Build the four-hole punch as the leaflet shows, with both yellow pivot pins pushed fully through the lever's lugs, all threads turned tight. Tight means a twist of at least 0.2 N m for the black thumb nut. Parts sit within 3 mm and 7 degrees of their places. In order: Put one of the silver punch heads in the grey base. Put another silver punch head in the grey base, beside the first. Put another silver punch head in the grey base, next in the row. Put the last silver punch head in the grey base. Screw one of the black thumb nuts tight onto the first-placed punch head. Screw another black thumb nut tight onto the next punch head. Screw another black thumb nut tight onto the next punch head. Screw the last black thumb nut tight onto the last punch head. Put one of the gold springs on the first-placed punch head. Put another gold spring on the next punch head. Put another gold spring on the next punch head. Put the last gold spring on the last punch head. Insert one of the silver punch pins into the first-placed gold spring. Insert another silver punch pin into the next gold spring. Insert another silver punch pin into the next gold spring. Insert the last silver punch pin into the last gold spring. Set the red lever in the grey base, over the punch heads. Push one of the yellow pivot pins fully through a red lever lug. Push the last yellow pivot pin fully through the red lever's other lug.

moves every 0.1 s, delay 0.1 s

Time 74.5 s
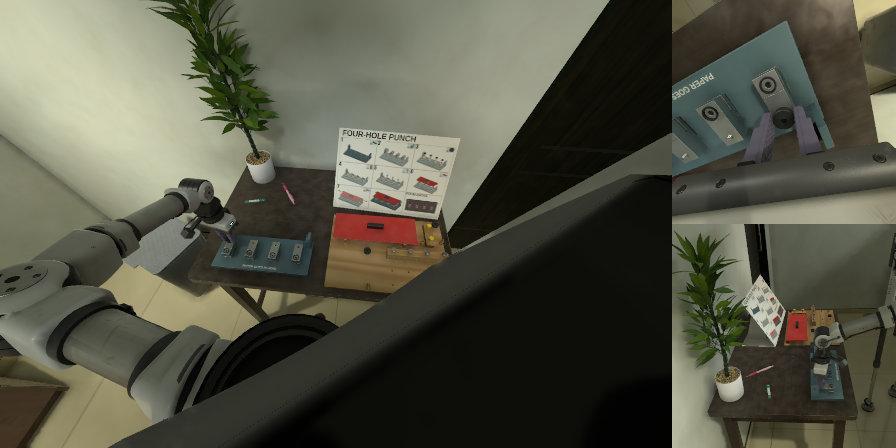C553 R407662356499600501419499559025e405571272

R499500500500559501500
R499500500500559501500
R499500500500559500500
R500500500500560500500
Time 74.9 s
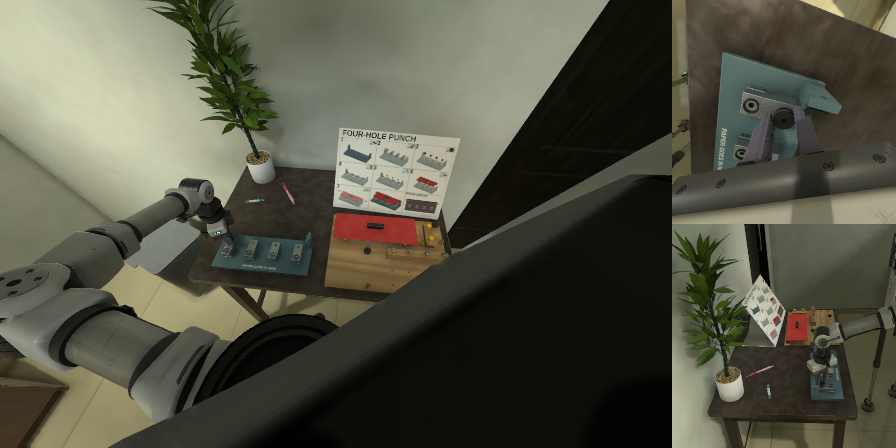C553 R407662356499600500489500599025e405572271

R500500500500560500500
R499500500500559500500
R499500500501559500500
R499500500501559500500
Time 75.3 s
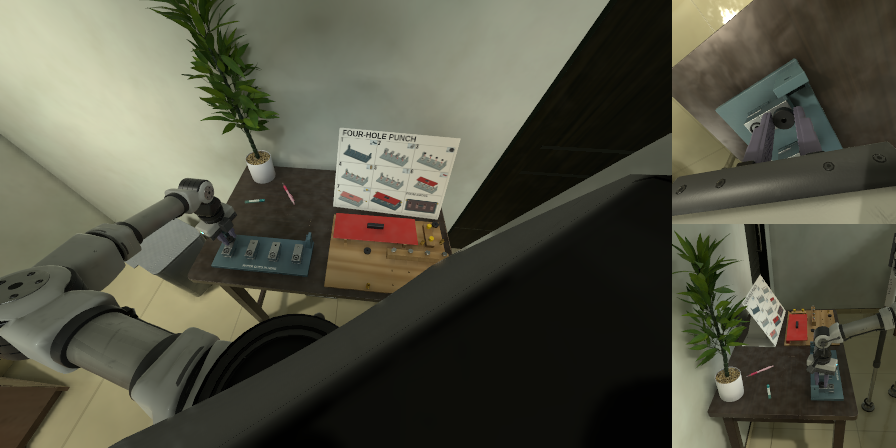C553 R407662356499600500566500575025e405573271

R499500500500555500500
R500500500500548501500
R500500500500534501500
R500500500500517500500
